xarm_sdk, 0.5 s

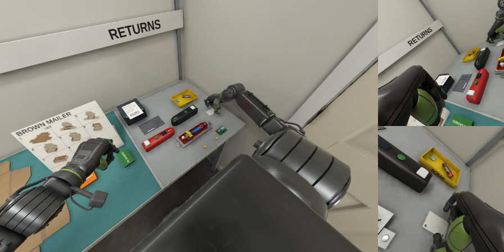R 450 -517 15, 0 2 -100, 100 -1 0, 31, tips 16 15 108, 16 79 108, 7 43 74, -10 40 66, -21 39 59. L 406 14 180, 33 -35 -88, -63 61 -48, 0, tips 21 -44 80, 17 -47 124, 6 -44 74, -10 -40 66, -22 -38 60. Base. Head -39 52. Camera 81 -49 593, 49 -39 -78, -62 -78 0
right.set_servo_cartesian([449.7, -517.2, 14.7, 179.9, -0.9, 89.7])
right.set_gripper_position(271)
right.move_thumb(15.9, 15.3, 107.5)
right.move_index(16.1, 78.6, 107.7)
right.move_middle(6.6, 43.2, 73.8)
right.move_ring(-9.9, 40.3, 66.0)
right.move_little(-21.2, 38.9, 59.2)
left.set_servo_cartesian([405.6, 14.5, 180.2, -151.2, -0.8, -134.4])
left.set_gripper_position(0)
left.move_thumb(21.0, -43.8, 80.4)
left.move_index(17.3, -47.4, 124.4)
left.move_middle(6.1, -43.5, 74.1)
left.move_ring(-10.1, -40.2, 66.1)
left.move_little(-22.1, -38.5, 59.9)
base.move(0.0, 0.0, 0.0)
head.move(-38.5, 51.6)

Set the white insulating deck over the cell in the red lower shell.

right.set_servo_cartesian([449.5, -518.1, -5.6, 179.9, -1.0, 90.2])
right.set_gripper_position(273)
right.move_thumb(15.9, 15.1, 107.6)
right.move_middle(6.5, 43.1, 73.8)
right.move_ring(-9.9, 40.0, 65.3)
right.move_little(-21.0, 38.9, 58.9)
left.set_servo_cartesian([405.6, 14.2, 180.2, -151.2, -0.9, -134.4])
left.move_thumb(21.2, -44.3, 80.5)
left.move_index(17.0, -48.1, 124.9)
left.move_middle(6.0, -43.3, 74.3)
left.move_ring(-10.1, -40.3, 66.0)
left.move_little(-22.3, -39.0, 60.7)
